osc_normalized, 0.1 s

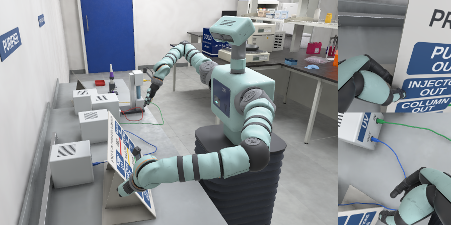R 399 -234 1087, 49 76 -42, 7 -51 -86, 16, tips 12 19 104, 13 59 105, 5 36 62. L 536 310 1002, -25 -79 -57, -84 -11 52, 0, tips 13 -34 104, 14 -44 105, 6 -38 53. Base. Camera 585 1053 1582, -22 -89 -39, -97 23 1

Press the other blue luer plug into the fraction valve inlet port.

[0.000, 0.000, 0.000, 0.000, 0.000, 0.000, 0.60, 0.000, 0.000, 0.000, 0.000, 0.000, 0.000, 0.000, 0.000, 0.000, 0.028, -0.046, 0.000, 0.002, -0.012, -0.024, 1.00, -0.007, 0.002, 0.005, 0.000, 0.000, 0.000, 0.000, 0.000, 0.000, 0.000, 0.000, 0.000]
